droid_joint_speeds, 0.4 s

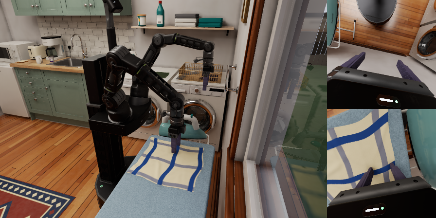R joints 9 18 -2 111 -25 50 9, 467 -307 893, 0 0 -100, 8 100 0, 58. L joints -32 27 -31 78 -7 80 4, 549 198 1070, 0 0 -100, 0 100 0, 110. Torso joints 538. Camera 659 -1139 1530, -27 86 -44, 96 30 -1

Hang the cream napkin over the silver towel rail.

[0.01, 0.02, 0.00, -0.01, 0.00, -0.01, -0.01, 0.56, 0.00, 0.01, 0.00, -0.01, 0.00, 0.00, 0.00, 0.00, -0.001]
